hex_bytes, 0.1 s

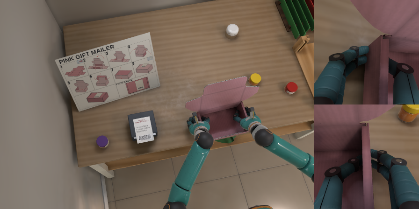R 397 1315 439, -15 69 71, 97 -3 23, 5, tips 0 -12 145, 12 11 147, -12 10 147. L 183 1316 401, -1 79 62, 95 -18 25, 4, tips 0 17 143, 12 -3 144, -12 -5 144. Base. Camera 2146, 0 94 34, 100 0 0

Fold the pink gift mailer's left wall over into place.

85E80285B800800800FFF800800800800800800800800800870800854800800800FFF800800800800800800800800800800800800
